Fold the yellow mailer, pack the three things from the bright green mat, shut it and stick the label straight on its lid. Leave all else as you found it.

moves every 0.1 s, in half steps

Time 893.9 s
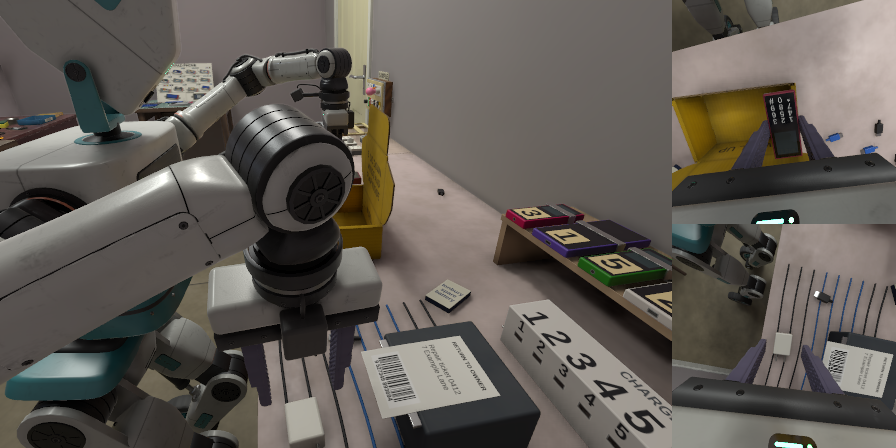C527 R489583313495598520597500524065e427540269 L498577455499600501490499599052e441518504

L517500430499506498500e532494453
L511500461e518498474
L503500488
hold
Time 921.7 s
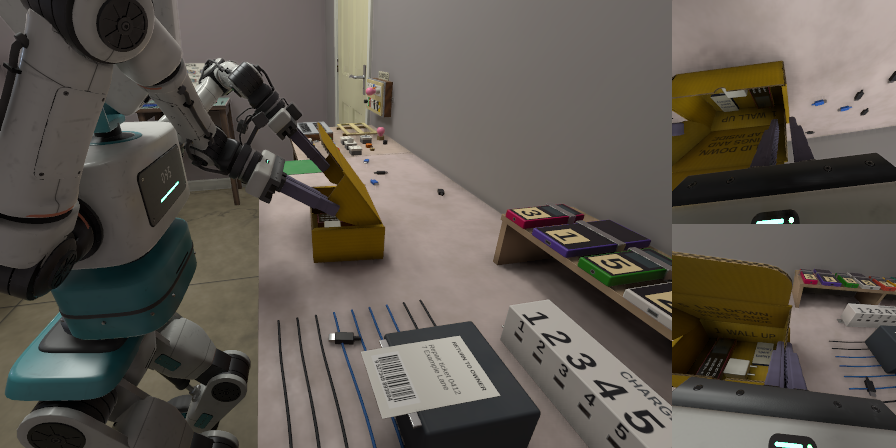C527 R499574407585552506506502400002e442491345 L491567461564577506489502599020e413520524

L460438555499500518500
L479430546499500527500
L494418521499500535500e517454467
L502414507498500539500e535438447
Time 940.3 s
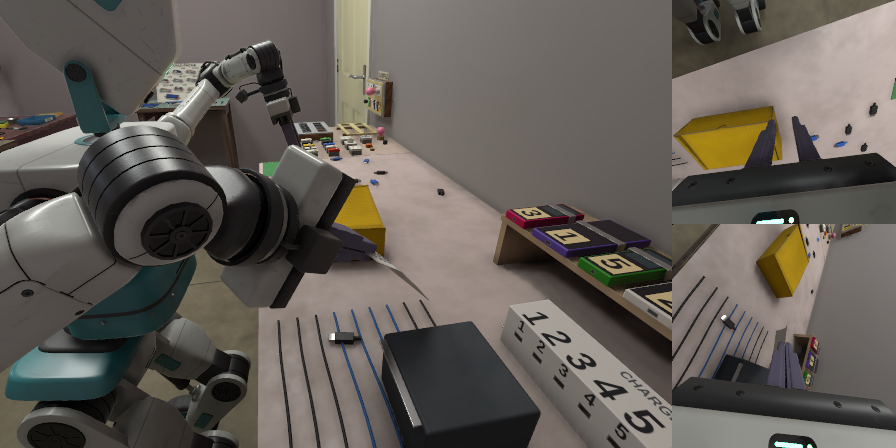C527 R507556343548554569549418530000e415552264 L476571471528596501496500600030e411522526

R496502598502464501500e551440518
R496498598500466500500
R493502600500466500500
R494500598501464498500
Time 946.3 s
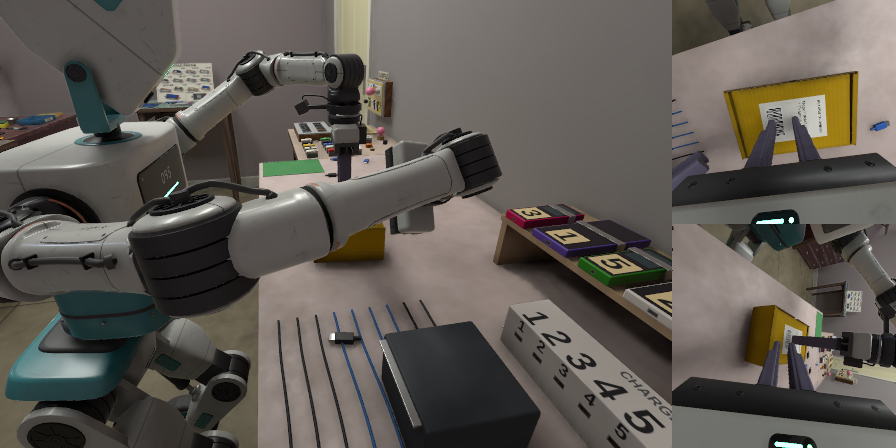C527 R511568395462554575497418557014e471539310 L503580428500600501494499600030e451515483

R511488443 L502526486
R505494466 L500530500
R501498488 L499526502
L499520502
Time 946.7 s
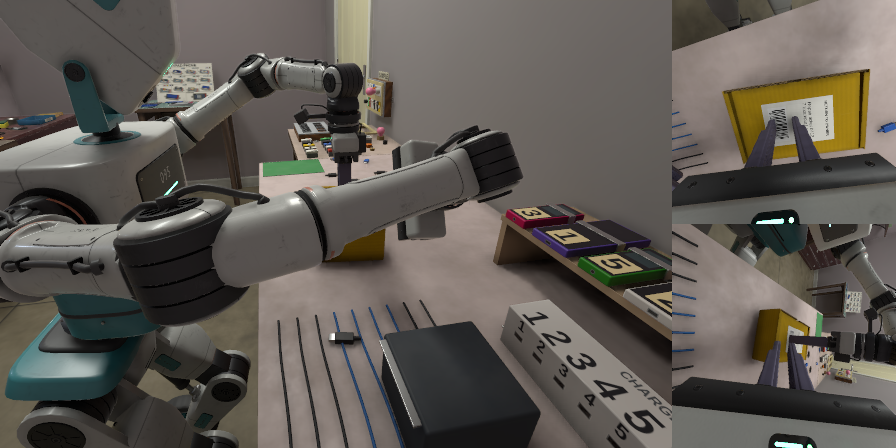C527 R512566388462554575497418557014e470539308 L503583427501600500494500600030e452517482

hold
hold
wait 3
R504502501
R506502502
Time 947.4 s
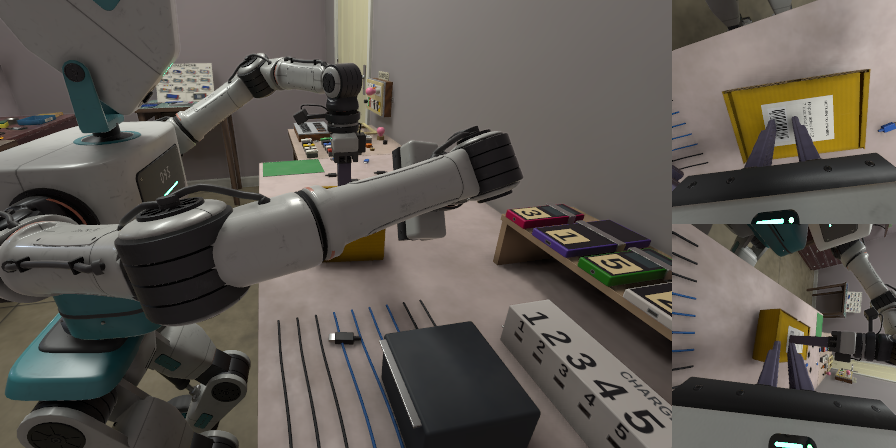C527 R512566388462554575497418557014e470539308 L503583427502600500494500600030e452517483

hold
hold
R501502502500500500540 L498494506499500504540e497494497
R501502502500500500540 L496468514e489484501
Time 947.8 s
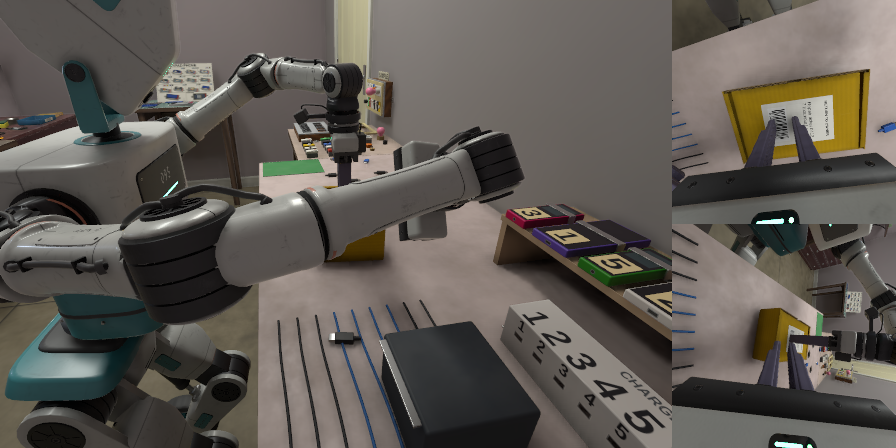C527 R513567389462554575497418557014e470539309 L503583427500600500494500600030e452516482

R500500500500500500540 L491452541
R498498499500500500540 L483454568
R500500500500500500533 L482462580
L482466582e462492554
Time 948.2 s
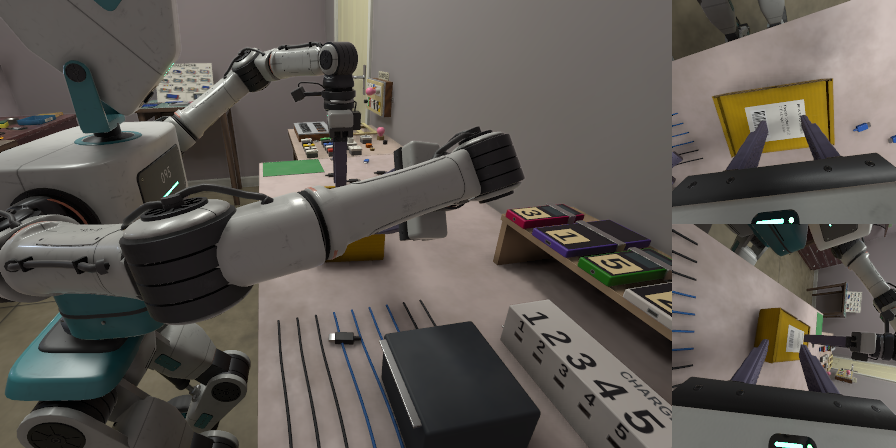C527 R513567389462554575497418557069e470539309 L500573440500600499494501600070e446514492

L479466583e459492551
L479468583e462496550
L481470584
L482468580
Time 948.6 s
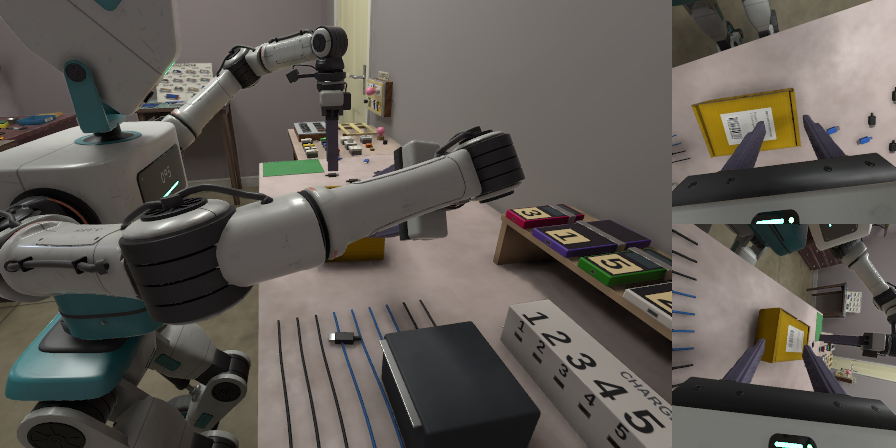C527 R513566389462554575497418557070e470539309 L496566459500600499494501600070e437513504

R500502500 L485472570
L487478556
L491488533
hold
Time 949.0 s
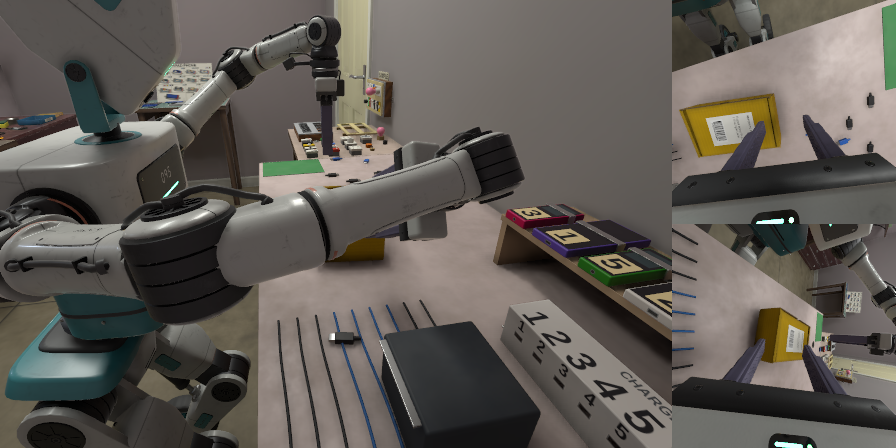C527 R513567389462554575497418557070e470539309 L493561471500600499494501600070e431514510

hold
hold
hold
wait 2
R498500499
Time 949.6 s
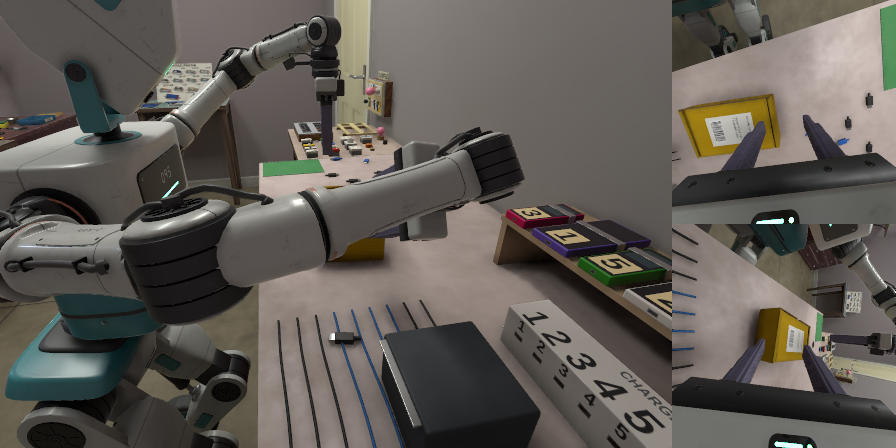C527 R513567389462554575497418557070e470539309 L493561471500600500494500600070e432514510

hold
hold
hold
hold
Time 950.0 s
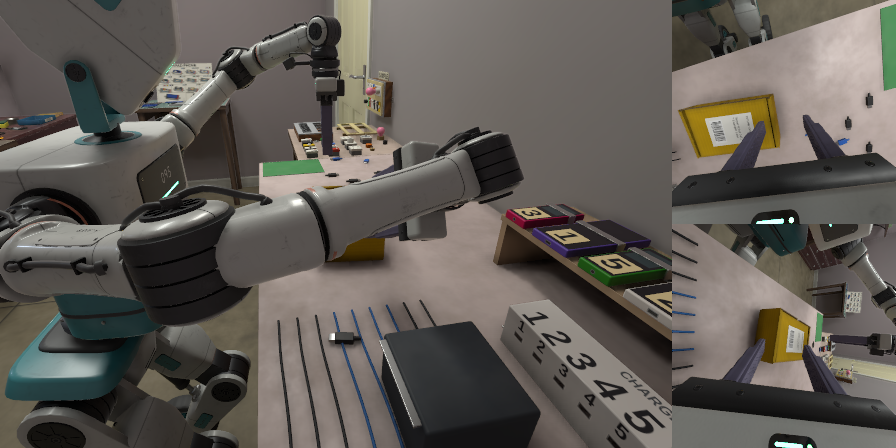C527 R512567389462554575497418557070e470539308 L493561471500600500494500600070e432514510

hold
hold
hold
hold
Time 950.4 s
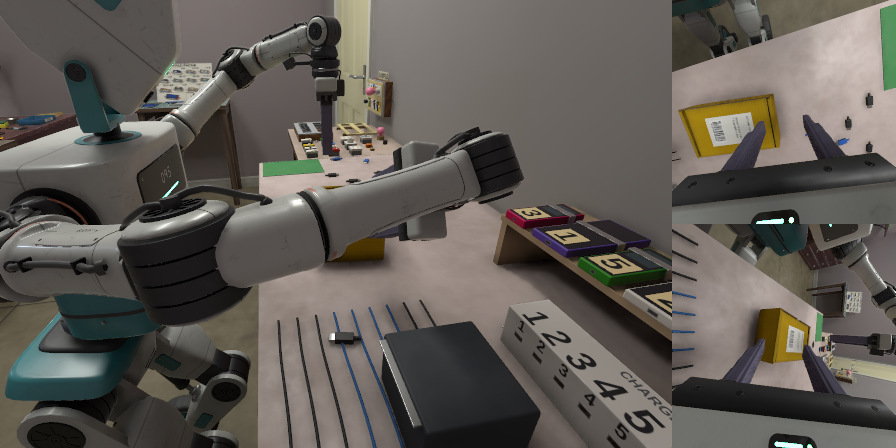C527 R512567388462554575497418557070e470539308 L493561471500600500494500600070e432514510

done
